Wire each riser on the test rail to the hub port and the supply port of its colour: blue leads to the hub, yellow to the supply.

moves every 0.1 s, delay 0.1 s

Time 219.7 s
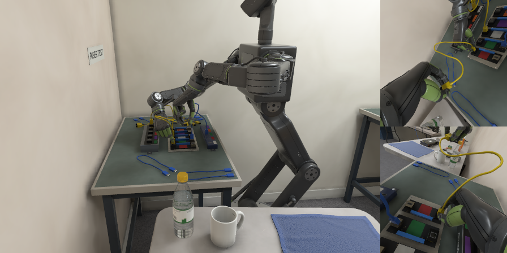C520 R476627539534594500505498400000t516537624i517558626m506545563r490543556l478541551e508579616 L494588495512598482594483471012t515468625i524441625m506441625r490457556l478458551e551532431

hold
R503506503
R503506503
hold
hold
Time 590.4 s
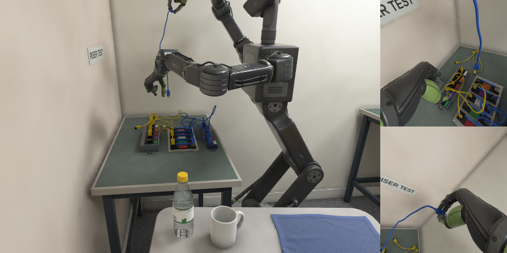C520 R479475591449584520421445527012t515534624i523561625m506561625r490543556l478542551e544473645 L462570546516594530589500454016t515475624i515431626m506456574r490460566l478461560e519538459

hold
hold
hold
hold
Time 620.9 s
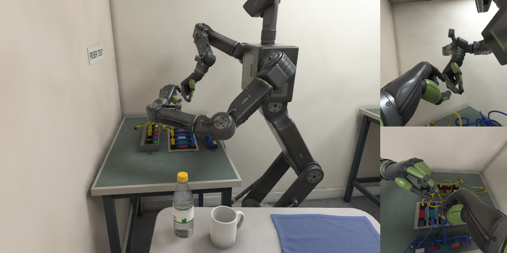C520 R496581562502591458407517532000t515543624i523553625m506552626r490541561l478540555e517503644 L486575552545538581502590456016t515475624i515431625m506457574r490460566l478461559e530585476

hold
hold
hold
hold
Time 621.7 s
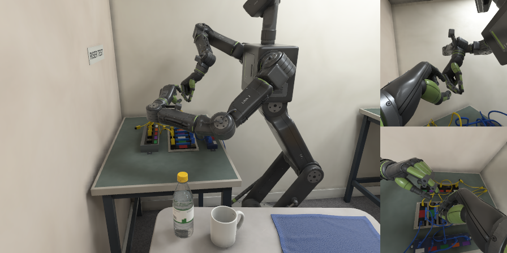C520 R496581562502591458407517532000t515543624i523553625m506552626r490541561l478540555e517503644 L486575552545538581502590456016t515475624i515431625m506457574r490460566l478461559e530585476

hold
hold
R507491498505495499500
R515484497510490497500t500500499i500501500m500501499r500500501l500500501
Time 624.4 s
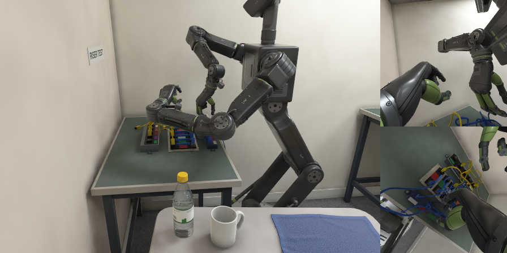C520 R521601559530592523407534485024t515528624i523566625m506566625r490540566l479539560e508507614 L486575552545538581502590456016t515475624i515431625m506457574r490460566l478461559e530585476

R503506501e495514503
R504513502e492524504
R505515503e493523503
R505513503e495520502
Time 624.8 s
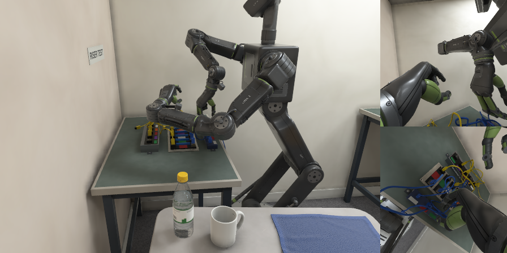C520 R522604560530592524407534485024t515528624i523566625m506566625r490540566l479539560e505514615 L486575552545538581502590456016t515475624i515431625m506457574r490460566l478461559e530585476

R504510502e496519502
R503506501e497514503
Re499508502
R501500501
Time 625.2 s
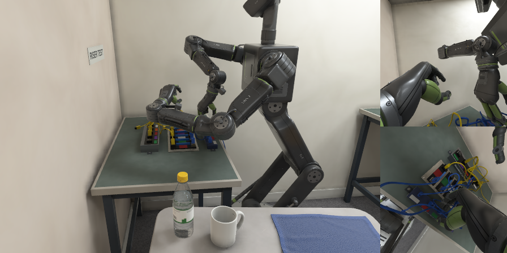C520 R523608560530592524407534485024t515528624i523566625m506566625r490540566l479539560e504520615 L486575552545538581502590456016t515475624i515431625m506457574r490460566l478461559e530585476

hold
Rt500504500i500496500m500495500
hold
Ri500496500m500495500
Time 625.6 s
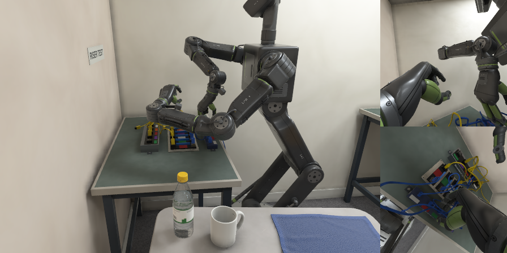C520 R523608560530592523407534485019t515530624i523564625m506564625r490540566l479539560e504520616 L486575552545538581502590456016t515475624i515431625m506457574r490460566l478461559e530585476

Rt500503500i500496500m500495500
Rt500503500i500496500m500495500
Rt500503500i500496500m500495500
Rt500503500i500496500m500495500
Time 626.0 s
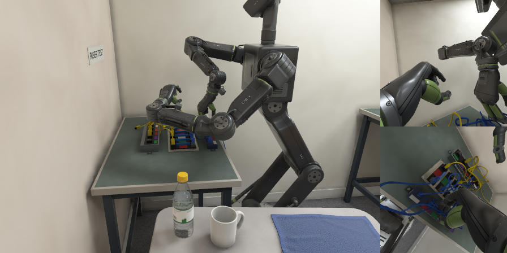C520 R523608560530592523407534485010t515533624i523559625m506557625r490540566l479539560e504520616 L486575552545538581502590456016t515475624i515431625m506457574r490460566l478461559e530585476

Rt500503500i500496500m500495500
Rt500503500i500495500m500495500
Rt500504500i500495500m500494499
Rt500504500i500495500m500494499
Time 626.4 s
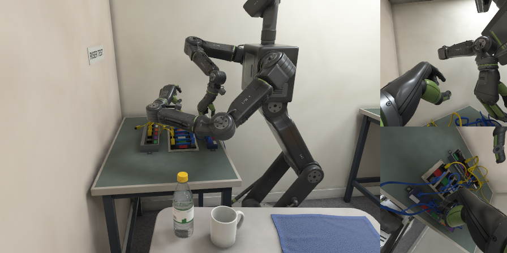C520 R523608560530592523407534485002t515536624i524554625m506552626r490540566l479539560e504520616 L486575552545538581502590456016t515475624i515431625m506457574r490460566l478461559e530585476

Rt500506500i500494499
Rt500502500i500494499
Rt500509497i499496498m499494497r500500499
Rt500516494i497493497m498490495r500500497l500500497
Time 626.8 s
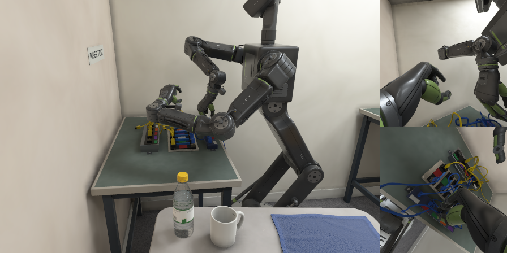C520 R523608560530592523407534485001t516535626i525551626m507551627r490540566l479539560e504520616 L486575552545538581502590456016t515475624i515431625m506457574r490460566l478461559e530585476

Rt501521493i497491497m498488494
Rr500500497l501500497
Rr500500497l501501498
Rr500500497l501501498
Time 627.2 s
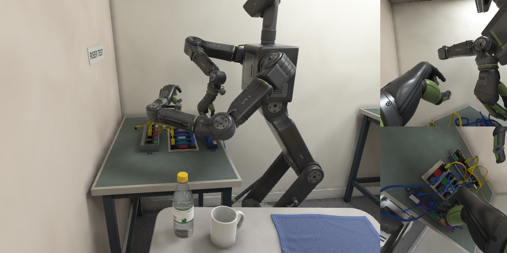C520 R523608560530592523407534485000t515536625i524549625m506550627r490540563l479540556e504520616 L486575552545538581502590456016t515475624i515431625m506457574r490460566l478461559e530585476

Rt502521493r500500497l500500498
Rr500500497l500500498
Rl500500498
R502499502500499499500r500501498l500501498
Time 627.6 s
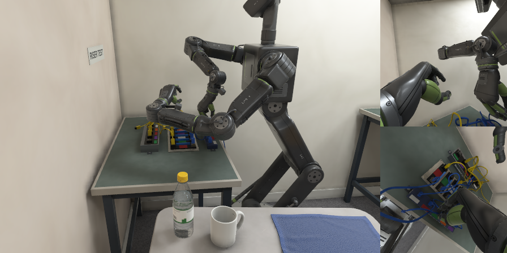C520 R523608560530592523407534485000t515536625i524548625m506550627r490540559l479540554e504520616 L486575552545538581502590456016t515475624i515431625m506457574r490460566l478461559e530585476

R502498505501497498500r500501498l500501498
R503497510502495496500
R503497513502492495500r500501499l500501499
R504497517502490493500
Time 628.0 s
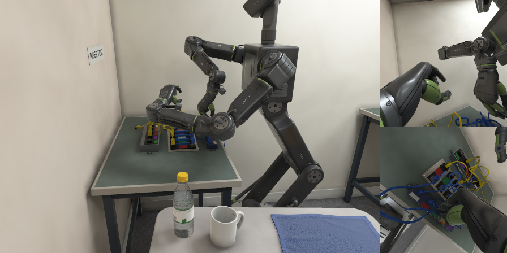C520 R524608563533591527410538481000t515536625i524548625m506550627r490541557l478541551e505519620 L486575552545538581502590456016t515475624i515431625m506457574r490460566l478461559e530585476

R504496520503488492500r499502499
R504496522504486491500
R503496524504484489500
R503497526504484488500e507496523
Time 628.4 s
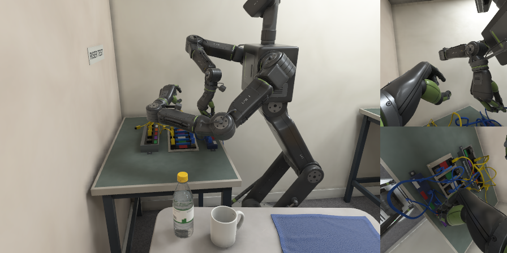C520 R525606572538584538421551467000t515536625i524548625m506549627r490542556l478542551e507518630 L486575552545538581502590456016t515475624i515431625m506457574r490460566l478461559e530585476

R502498527504483489500
R502498526504483489500
R502499526505483488500
R501499525505483489500
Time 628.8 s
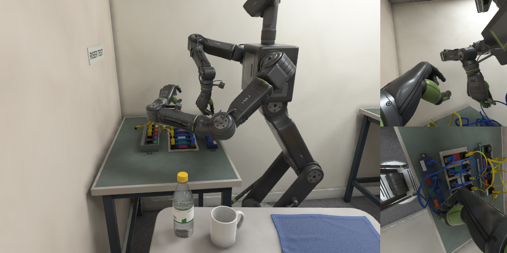C520 R526605584541574553441566453000t515536625i524549625m506549627r490542556l478542551e509517638 L486575552545538581502590456016t515475624i515431625m506457574r490460566l478461559e530585476

R500500524504484489500
R499500522504485490500
R500500520504486491500
R500500517503488493500
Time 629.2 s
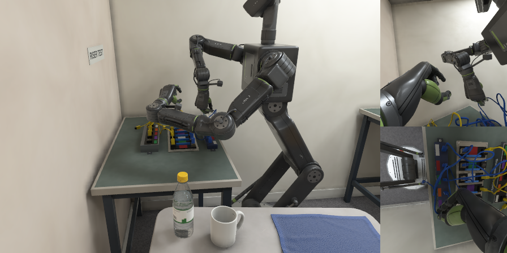C520 R526605595538564567464577447000t515536625i524549625m506550627r490542556l478542551e511519643 L486575552545538581502590456016t515475624i515431625m506457574r490460566l478461559e530585476

R499501514503491494500
R500501510502494496500e501499502
R500500506501496497500
R501499503
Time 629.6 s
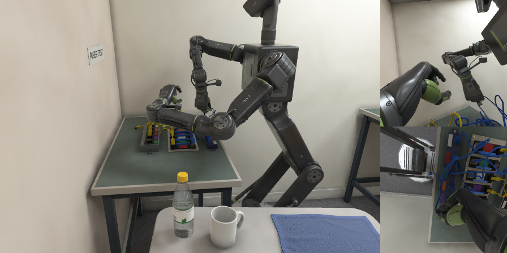C520 R525606600534559573476581446000t515536625i524548625m506550627r490542556l478542551e512519644 L486575552545538581502590456016t515475624i515431625m506457574r490460566l478461559e530585476

R501499502501499500500
hold
hold
R501499500
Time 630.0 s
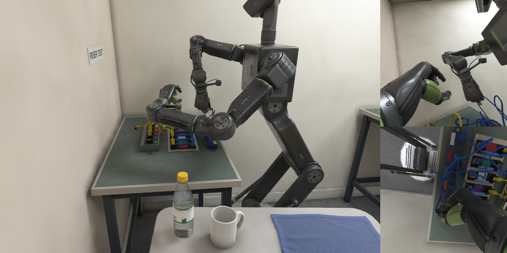C520 R525606601534558574478582447000t515536625i524548625m506550627r490542556l478542551e512519644 L486575552545538581502590456016t515475624i515431625m506457574r490460566l478461559e530585476

hold
hold
hold
hold
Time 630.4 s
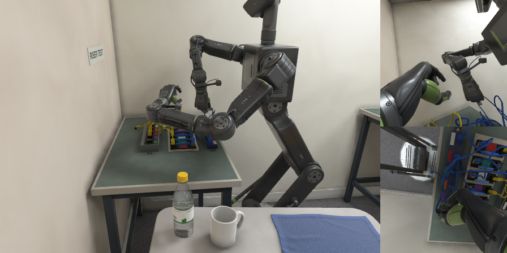C520 R525606601534558574478582447000t515536625i524548625m506550627r490542556l478542551e511519644 L486575552545538581502590456016t515475624i515431625m506457574r490460566l478461559e530585476

hold
hold
R499499500 B499500500
R497499501 B497500500
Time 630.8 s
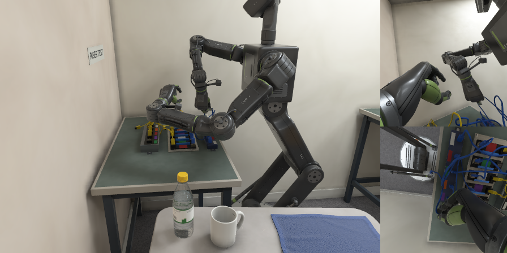C520 R525606601534558574478582447000t515536625i524548625m506550627r490542556l478542551e512519644 L486575552545538581502590456016t515475624i515431625m506457574r490460566l478461559e530585476

R496499501 B494501500
R495499501 B492501500
R493499500 B490501500
R490499501 B488501500
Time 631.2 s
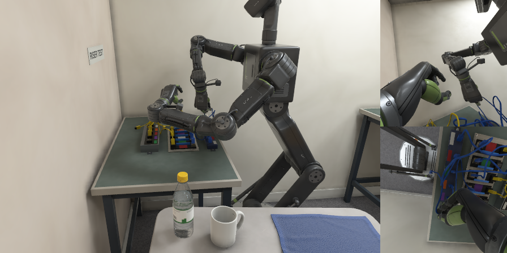C520 R525605601534558574478582447000t515536625i524548625m506550627r490542556l478542551e515519644 L489575552545538581502590456016t515475624i515431625m506457574r490460566l478461559e533585476

R488499501 B487502499
R487499501 L501499500 B486502499
R486499501 B486502500
R485499501 B485502500
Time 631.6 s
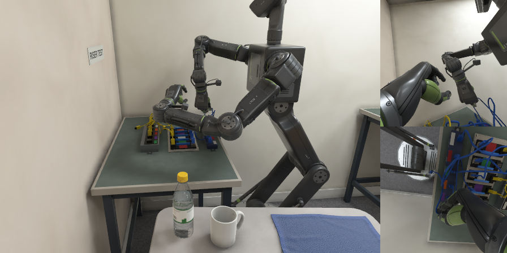C520 R525605601534558574478582447000t515536625i524548625m506550627r490542556l478542551e521520644 L495575552545538581502590456016t515475624i515431625m506457574r490460566l478461559e539585475

R485500501 B484502500
R486500501 B484502499
R487499501 B484502499
R486499501e499499499 B485502500
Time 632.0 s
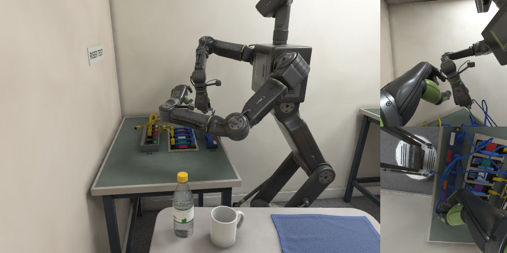C520 R525606601534558574478582447000t515536625i524548625m506550627r490542556l478542551e527521643 L501575551545538580502590456016t515475624i515431625m506457574r490460566l478461559e546585475

R486499501499500500500e499499498 B486502500
R488499501e499499498 B487502500
R489499501 B488501499
R491499501 B490501500
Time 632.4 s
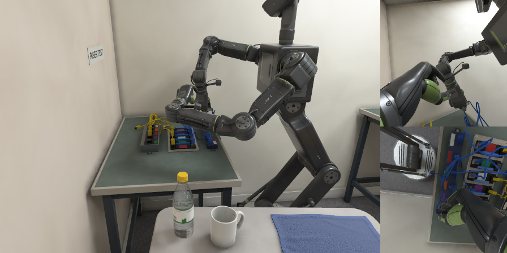C520 R525606601534558574478581446000t515536625i524548625m506550627r490542556l478542551e533520641 L507575551545538580502590456016t515475624i515431625m506457574r490460566l478461559e552585474

R493499501 B492501500
R495500501 B494501500
R497499500 B496500500
R499499500
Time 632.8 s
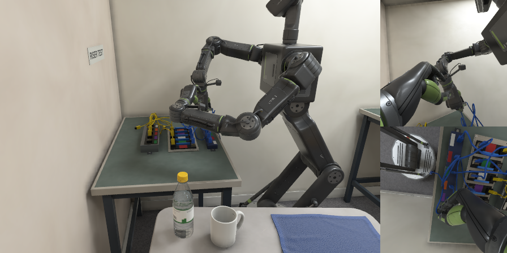C520 R525606601534558574478581446000t515536625i524548625m506550627r490542556l478542551e535521641 L511575550545538580502590456016t515475624i515431625m506457574r490460566l478461559e554585474

hold
hold
hold
hold
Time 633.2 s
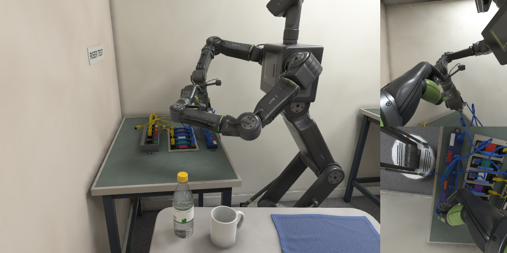C520 R525606601534558574478581446000t515536625i524548625m506550627r490542556l478542551e535521641 L511575551545538580502590456016t515475624i515431625m506457574r490460566l478461559e554585474

R501499500 L505498499499501503500t500498500
R500499500500501499500 L509498497497503506500t500496499i500503499
R499499500499501498500 L514497495494506511500t501484496i502515496m500500498r500500498l501500498
R498500501499502497500 L518497494492509516500t500495499i500504499m499500500r501500500l501500500
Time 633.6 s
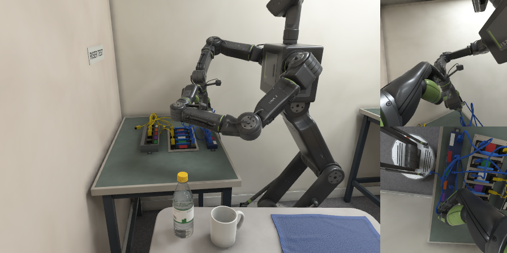C520 R525606601535558574478582446000t515536625i524548625m506550627r490542556l478542551e535521641 L513575550545544578496588453012t515472624i516434624m506457574r490460566l478461559e554583472

R497500501499503497500 L523497494490511521500t502485495i502513496m500500498r500500498l500500499
R497500501499503496500 L526498495489513525500t499508502i498493502m500500501r500500501l500500501
R496500501499503495500 L528499498487515529500i498492503e489479491
R496500501499503495500 L528501501485517531500i498491503
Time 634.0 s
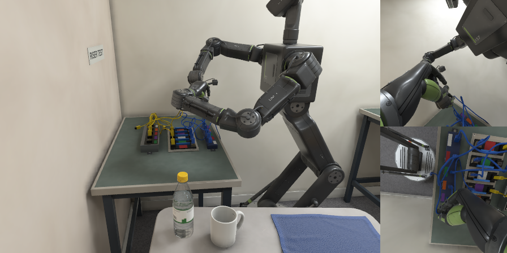C520 R523606601541557571481582446000t515536625i524548625m506549627r490542556l478542551e535523641 L522575547539568562460573445002t516465622i516439624m506457573r490460565l479461559e551577468

R495500501499504495500 L527504505484517533500
R495500501499504495500 L525506509484518534500
R495500501498504494500 L522508514484518534500
R495500502498504494500 L519511518484518534500
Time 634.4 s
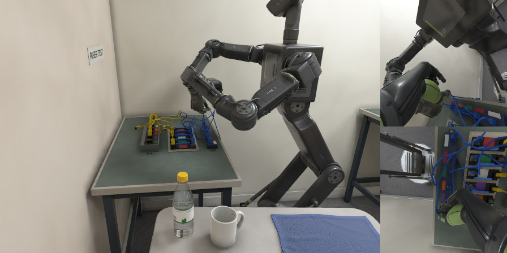C520 R521606601550554568484582446000t515536625i524548625m506549627r490542556l478542551e534526640 L532578548510593535419529449012t515472624i515434625m506457574r490460566l479461559e545568470

R495500502499504495500 L516514522484518533500
R495500502499503495500 L512515525485517531500
R496500501499503495500 L509515526486515529500e483480533
R497500501499503496500 L506516526488513527500e483470531
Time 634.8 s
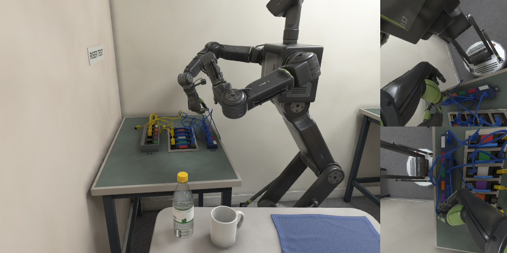C520 R519607602558551564488582445000t515536625i524548625m506549627r490542556l478542551e533529639 L536585557471594515407476472012t515472624i515434625m506457574r490460566l479461559e537560482

R497500500499503497500 L504515524490512523500e487474531
R498500500500502497500 L502512520492510518500e492484529
R499499500500501498500 L501508514495507512500
R500499500500501499500 L501505509497504508500
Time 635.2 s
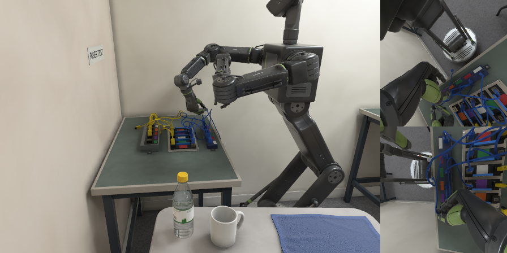C520 R518607602563549561490583444000t515536625i524548625m506550627r490542556l478542551e533531638 L536591567444583509417445492012t515472624i515434625m506457574r490460566l479461559e533552494

L501502504498502504500
hold
hold
hold
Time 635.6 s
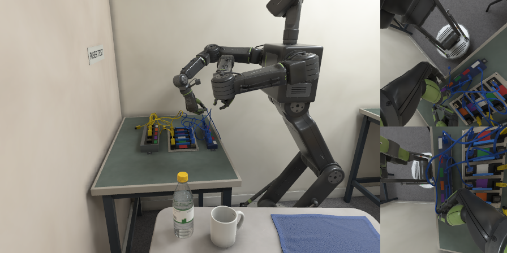C520 R518607603564548560490582444000t515536625i524548625m506550627r490542556l478542551e533531638 L535592569440580508420440496012t515472624i515434625m506457574r490460566l479461559e533551497

hold
R501499499
hold
hold
L493501501
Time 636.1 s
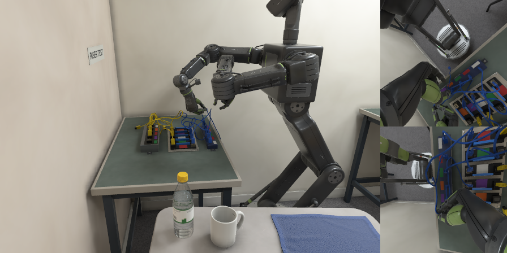C520 R517607602563548560490582444000t515536625i524548625m506549627r490542556l478542551e533531638 L535592569441580508420441496012t515472624i515434625m506457574r490460566l479461559e533551497

L485503502
L484506502
L487509501
L490510501
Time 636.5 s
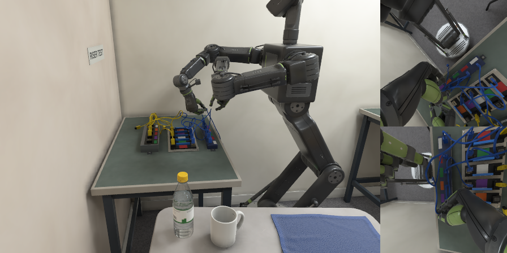C520 R517607602563548560490582444000t515536625i524548625m506549627r490542556l478542551e533531638 L529595570441580508419441496012t515472624i515434625m506457574r490460566l479461559e533552497

L493509500
L497505500
R501498499 L499502499
hold
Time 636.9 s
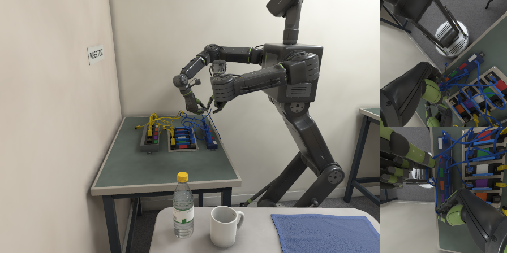C520 R517607602563548560490582444000t515536625i524548625m506549627r490542556l478542551e533531638 L526598570441580508420441496012t515472624i515434625m506457574r490460566l479461559e533553497

hold
R501499499 Lt500496500i500505500
hold
Lt500496500i500505500
Lt500497500i500505500
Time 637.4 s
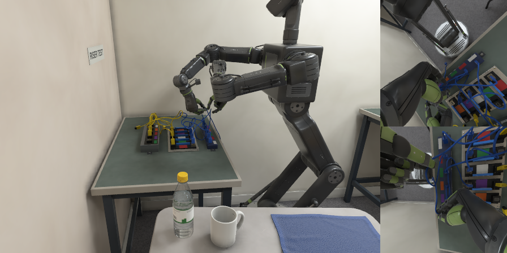C520 R517607602563548560490582444000t515536625i524548625m506549627r490542556l478542551e533531638 L526598570441580508420441496007t515469624i515438625m506457574r490460566l479461559e533553496

Lt500497500i500505500
Lt500497500i501505500
Lt500496500i501505500
Lt500496500i501505500
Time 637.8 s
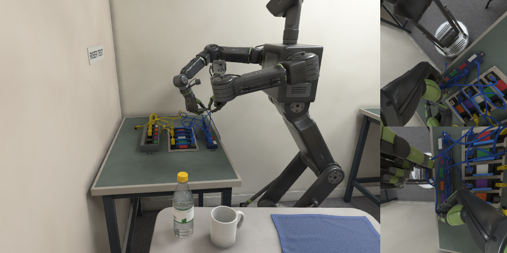C520 R517607602563548560490582444000t515536625i524548625m506549627r490542556l478542551e533531638 L526598570441580508420441496000t515466624i516444626m506457574r490460566l479461559e533553496

Lt500496500i500505499
Lt500496500i501506498
Lt500495500
Lt500494500i501505499
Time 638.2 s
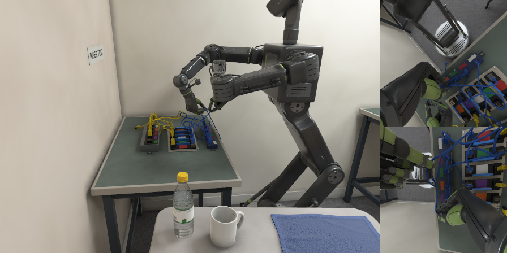C520 R517607602563548560490582444000t515536625i524548625m506549627r490542556l478542551e533531638 L526598570441580508420441496000t515463625i517447626m506457574r490460566l479461559e533553496

Li500503499
Lt501492497i501506498
Lt501487495i502511496m500500497r500500498l500500498
Lt501482494i502514494r500500497
